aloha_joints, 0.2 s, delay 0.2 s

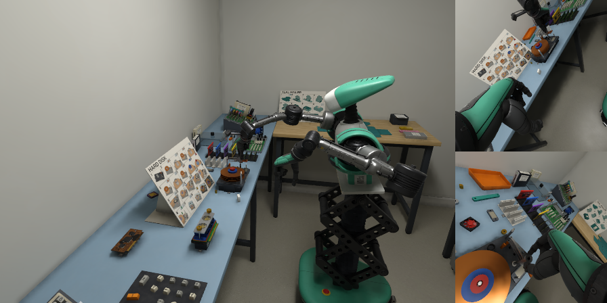R joints 109 -3 -102 55 74 -105 118, 600 -9 136, 1 1 -100, 41 -91 0, 7, tips 15 31 124, 16 61 125, 7 45 63, -10 43 56, -22 42 51. L joints 96 117 -65 125 117 -74 -20, 331 402 222, -1 0 -100, -87 50 0, 39, tips 15 -10 124, 15 -83 126, 6 -44 74, -10 -40 66, -21 -39 59. Torso joints 233. Base. Camera 293 1464 762, 23 -90 -37, -97 -24 -2
[1.671, 2.049, -1.130, 2.179, 2.042, -1.286, -0.341, 0.40, 0.015, -0.010, 0.124, 0.015, -0.083, 0.126, 0.006, -0.044, 0.074, -0.010, -0.040, 0.066, -0.021, -0.039, 0.059, 1.907, -0.053, -1.776, 0.952, 1.296, -1.837, 2.068, 0.08, 0.015, 0.031, 0.124, 0.016, 0.061, 0.125, 0.007, 0.045, 0.063, -0.010, 0.043, 0.056, -0.022, 0.042, 0.051, 0.233, 0.000, 0.000, 0.000]

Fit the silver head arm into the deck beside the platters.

[1.671, 2.049, -1.131, 2.179, 2.042, -1.286, -0.342, 0.40, 0.015, -0.010, 0.124, 0.015, -0.084, 0.126, 0.006, -0.044, 0.073, -0.010, -0.040, 0.065, -0.022, -0.040, 0.059, 1.898, -0.079, -1.791, 0.928, 1.282, -1.847, 2.086, 0.00, 0.015, 0.034, 0.123, 0.016, 0.057, 0.124, 0.007, 0.045, 0.065, -0.010, 0.042, 0.058, -0.021, 0.040, 0.053, 0.233, 0.000, 0.000, 0.000]
